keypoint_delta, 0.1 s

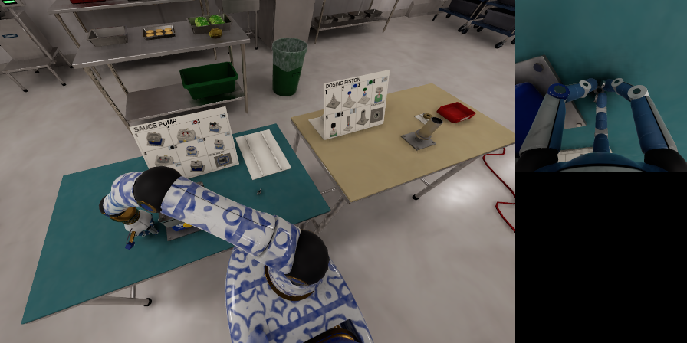R -449 795 262, 0 100 1, -91 0 41, 11, tips 0 -15 146, 10 5 146, -13 8 146. Base. Head -20 54. Camera 809, 0 81 58, 100 0 0

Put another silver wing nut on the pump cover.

R500497500489499505510500495t500508496i491495495m510493494 B500500500
